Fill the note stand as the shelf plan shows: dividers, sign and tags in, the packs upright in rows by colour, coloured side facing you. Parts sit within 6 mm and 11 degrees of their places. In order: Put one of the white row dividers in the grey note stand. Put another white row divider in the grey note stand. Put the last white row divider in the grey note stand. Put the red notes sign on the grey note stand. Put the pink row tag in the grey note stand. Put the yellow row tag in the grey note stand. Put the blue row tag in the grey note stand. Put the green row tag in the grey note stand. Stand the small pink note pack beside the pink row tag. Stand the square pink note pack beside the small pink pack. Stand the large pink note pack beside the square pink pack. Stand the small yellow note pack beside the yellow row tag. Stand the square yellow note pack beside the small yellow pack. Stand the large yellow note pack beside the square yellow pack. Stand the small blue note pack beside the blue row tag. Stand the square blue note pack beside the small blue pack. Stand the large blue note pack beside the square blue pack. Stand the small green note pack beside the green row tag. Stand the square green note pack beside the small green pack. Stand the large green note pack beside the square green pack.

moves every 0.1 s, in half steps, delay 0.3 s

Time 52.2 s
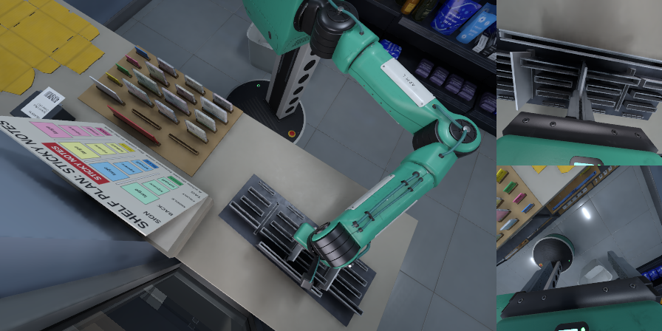C571 R413616496500600499449500586110e444604574 L552679246499600500423500564003e625618305

L500508502
L502510502
L502510502
L500510502
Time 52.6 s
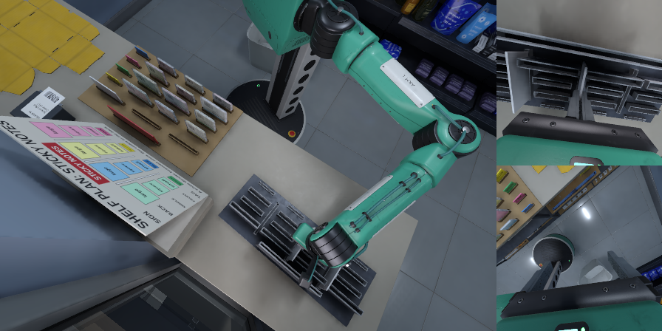C571 R413616496500600499449500586110e444604574 L552682246500600500423500564003e625618305

L500508502
L500506502
L502502502
hold
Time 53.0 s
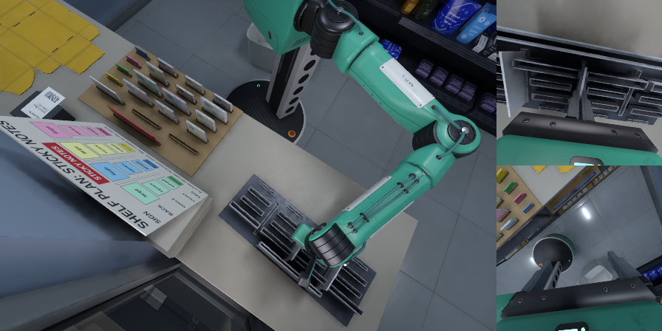C571 R413616496500600499449500586110e444604574 L552684246500600500423500564003e625618305

L502502502500502500500
hold
hold
L502498502500500500500
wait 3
L500498502500500500514
L500498500500500500509
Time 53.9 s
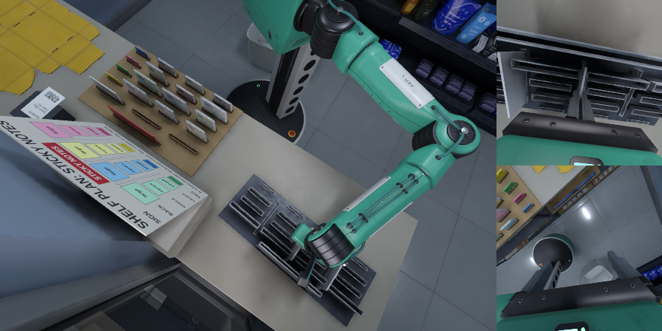C571 R413616496500600499449500586110e444604574 L552685246500600500424500564003e625618305

hold
hold
L502494502
L502480504
L500466504
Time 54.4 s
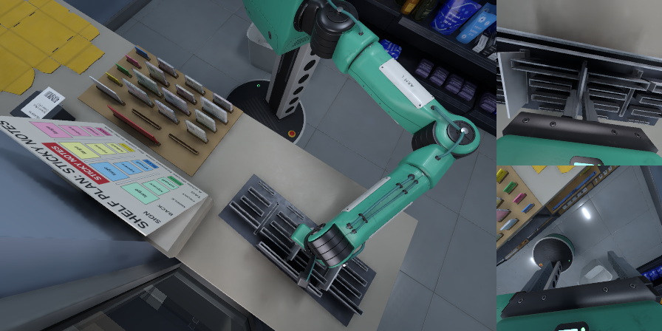C571 R413616496500600499449500586110e444604574 L552685246500600500424500564012e624618305

L495454508
L484454519
L463468541
L443482561500500500508
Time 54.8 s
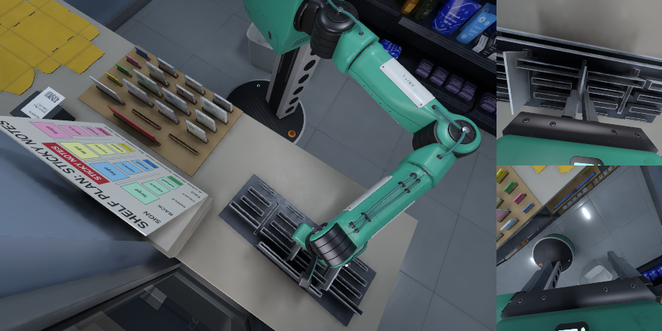C571 R413616496500600499449500586110e444604574 L552681247500600500424500564012e625618305

L430492574
L424496578500502500500
L422500581500504500500
L420500579502510500500
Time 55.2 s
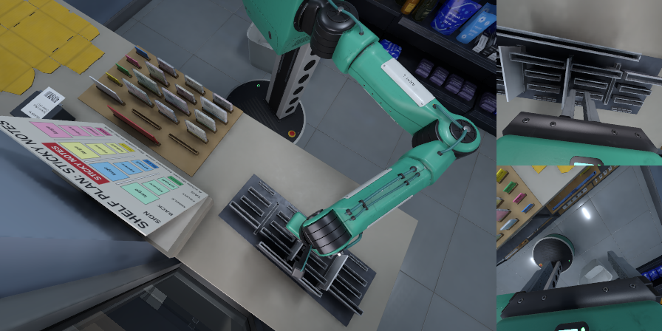C571 R413616496500600499449500586110e444604574 L545674254500600500423500564020e624617304

L420498579502522500500
L420498577500532500500
L420498577500538502500
L418498575502540502500
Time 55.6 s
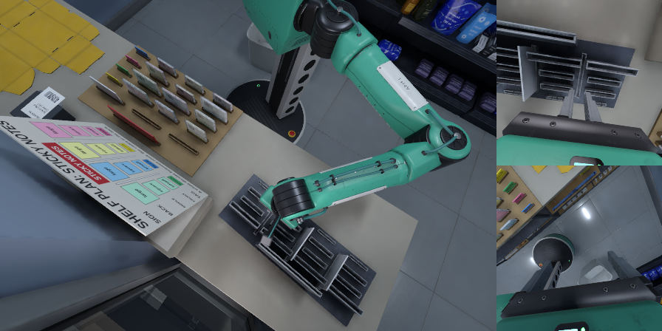C571 R413616496500600499449500586110e444604574 L529674271500600500426500567020e617619300

L418498573502540500500e423508468
L418500573500538500500e417506471
L416498573500540502500e408502473
L417500571500538502500e406510479
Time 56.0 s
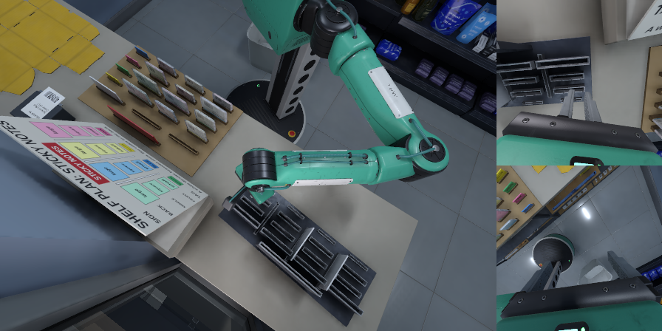C571 R413616496500600499449500586110e444604574 L511674287500600500446500584020e605621294

L415498569500538500500e398512482
L415500571500540500500e397508486
L415500569500540500500
L415496569500538502500
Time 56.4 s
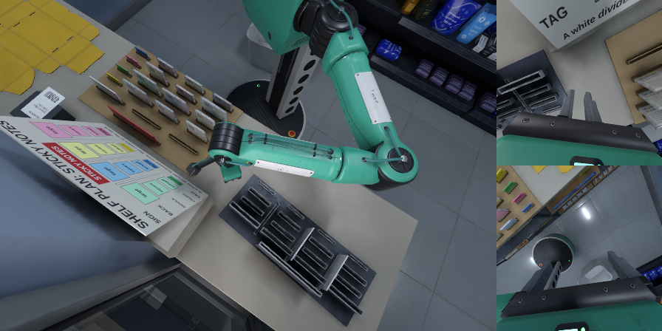C571 R413617497500600499449500586110e444604574 L493674302500600500472500596020e586623288

L413498569502540502500
L413498567500540502500
L411498567500540500500e391502517
L413498565500538500500e390498525
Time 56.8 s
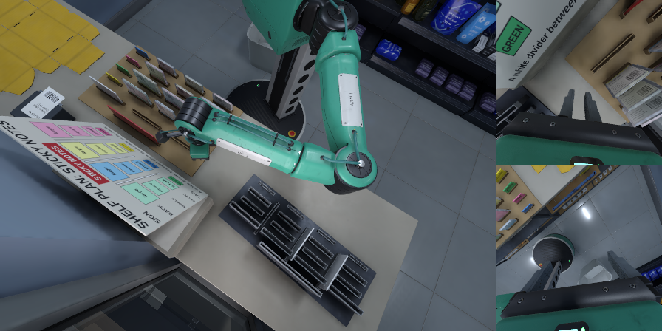C571 R413617497500600499449500586110e444604574 L475674317500600500500500600020e563624287

L413500563500536502500e394498531
L413500563500534502500
L413498563500530502500
L413498561500524502500
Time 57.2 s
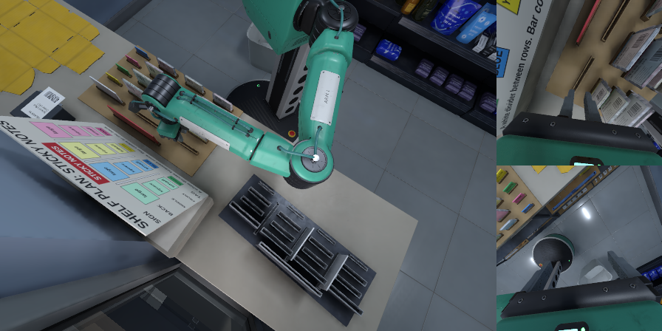C571 R413617497500600499449500586110e444604574 L456674331501600500529500596020e540625291

L411498561500518502500
L411498561500514502500
L411498561500508502500e411496565
L410498559e413492571
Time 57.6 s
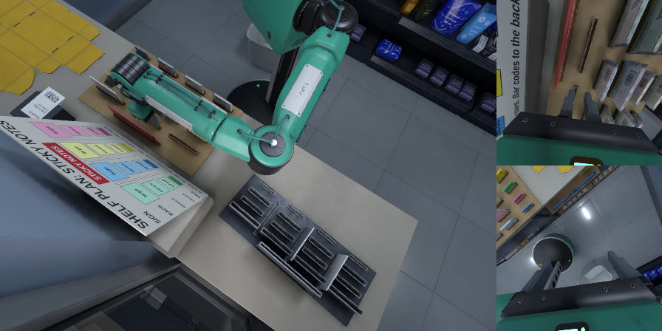C571 R413617497500600499449500586110e444604574 L437674345501600500550500587020e518625300

L410498559e418496577
L410500559500500502500e419498585
L408498560e419496595
L410498555e426496600
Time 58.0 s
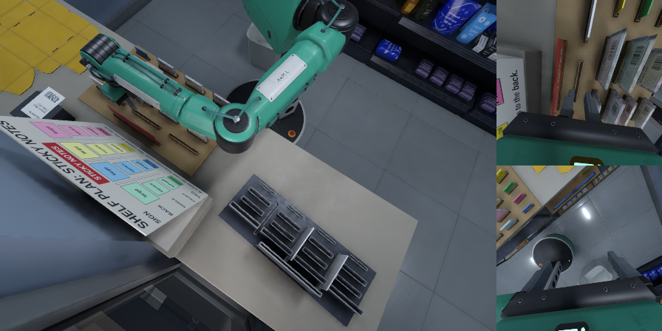C571 R413617497500600499449500586110e445604574 L417674358501600500556500583020e500625313

L416498553e434496604
L429498544e446492597
L448498532
L467500519
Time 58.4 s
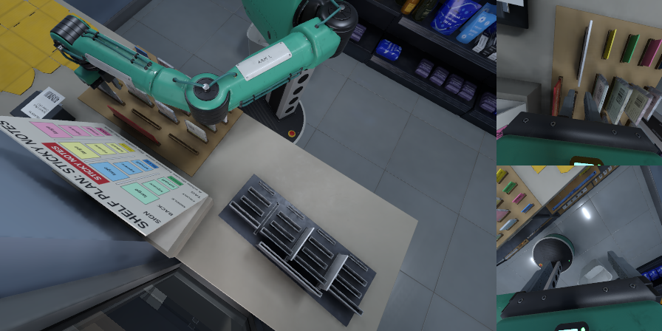C571 R413617497500600499449500586110e444604574 L398674371501600500556499583020e483624333

hold
L498498500
hold
hold
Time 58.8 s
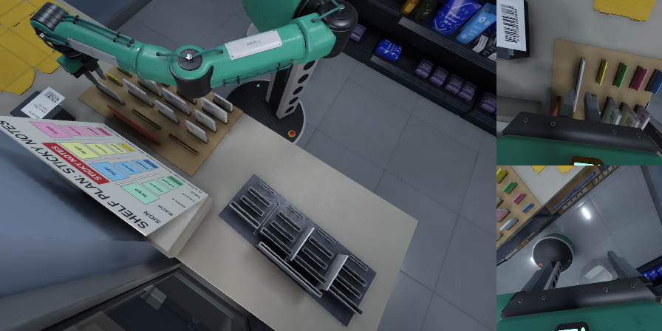C571 R413617497500600499449501586110e444604574 L385675379501600500556499583020e475622349

hold
L504498498
L506498496
hold
hold
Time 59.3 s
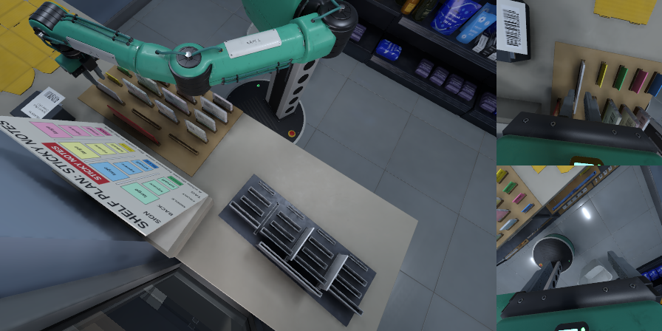C571 R413617497500600499449501586110e444604574 L385675379500600500556500583020e474622350

hold
L504512500
L506524498
L506532498
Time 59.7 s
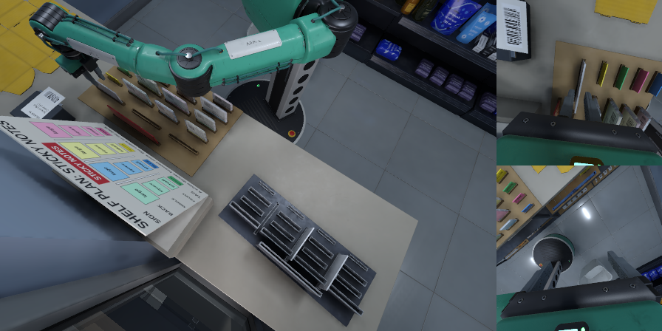C571 R413617497500600499449501586110e444604574 L385675378500600500556500583020e474623349

L504530500
L504526500
L502518500
L504510500
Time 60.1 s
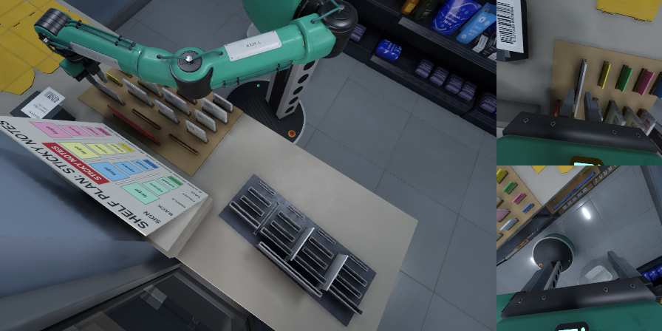C571 R413617497500600499449501586110e444604574 L385679378500600500556500583020e475625349

L504502500
hold
L504498500500502500480
hold
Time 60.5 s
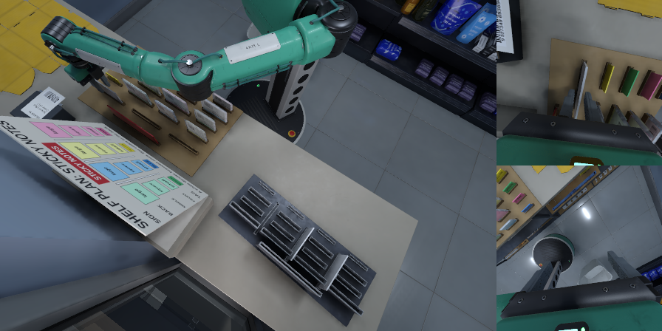C571 R413617497500600499449501586110e444604574 L385684378500600500556500583020e475628349

L502498500500500500500
hold
hold
hold
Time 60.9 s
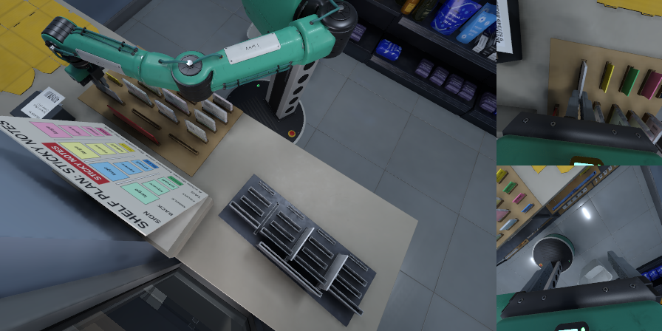C571 R413617497500600499449501586110e444604574 L385684378500600500556500583003e475628349

L504482500
L506466500
L508450497
L515444491
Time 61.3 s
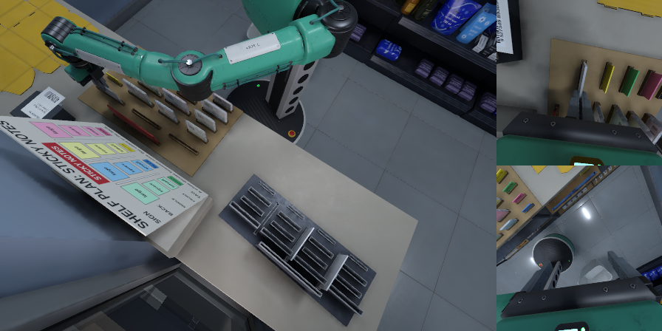C571 R413617497500600499449501586110e444604574 L385684378500600500556500583003e475628349

L540448477e520472452
L567458460500498500500
L586462449502492500500
L594466444502482498500
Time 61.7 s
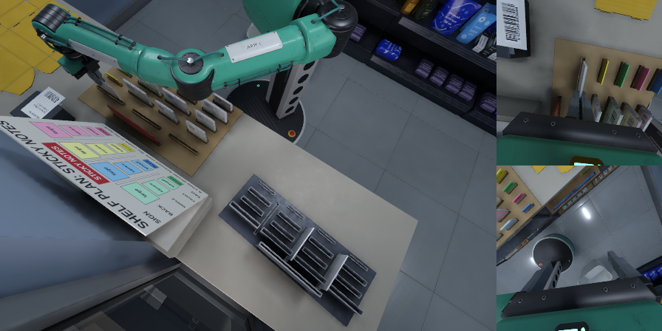C571 R413617497500600499449501586110e444604574 L387674377500600500556500583003e475624347

L596468444500472498500
L594468446500464498500e568488418
L594468446502462498500
L596468444502460498500
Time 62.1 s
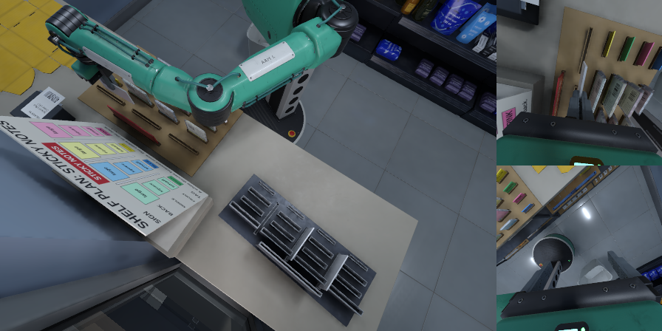C571 R413617496500600499449501586110e444604574 L405666367499600500548500588003e487621327

L596472442500460498500
L594476442500460498500
L596484440500460498500e588496443
L596492440502460498500e592500446
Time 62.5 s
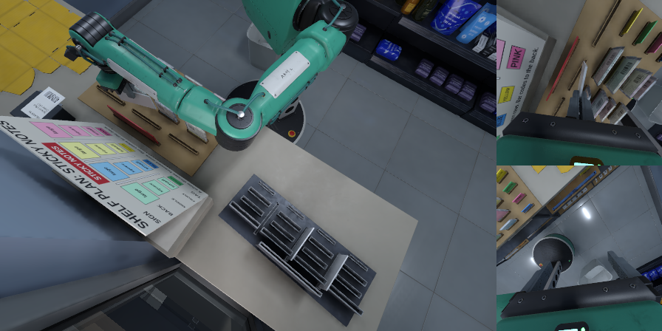C571 R413617497500600499449501586110e445604574 L424660355499600500522500597003e502619310

L595496438502460500500e594504452
L595498436500460500500e597504458
L595500436500460498500e599502464
L595498436502460498500
